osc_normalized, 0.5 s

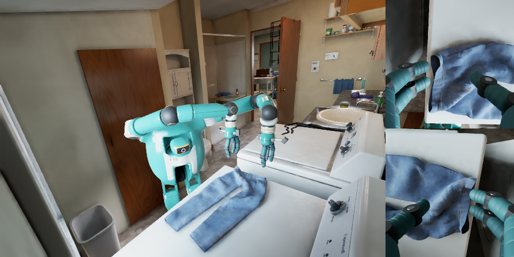R 315 248 138, 8 -5 -100, -58 81 -9, 51, tips 0 -35 145, 12 33 147, -12 34 146. L 456 353 133, 4 -6 -100, 56 -82 8, 52, tips 0 35 145, 12 -34 147, -12 -34 146. Base. Camera 1078 -143 598, -91 23 -34, 28 95 -11

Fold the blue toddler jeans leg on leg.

[0.118, -0.134, -0.005, 0.004, 0.020, 0.136, 0.18, 0.000, 0.000, 0.000, 0.000, 0.000, 0.000, 0.000, 0.000, 0.000, 0.009, -0.012, -0.007, 0.006, 0.005, 0.194, 0.19, 0.000, 0.000, 0.000, 0.000, 0.000, 0.000, 0.000, 0.000, 0.000, 0.000, 0.000, 0.000]
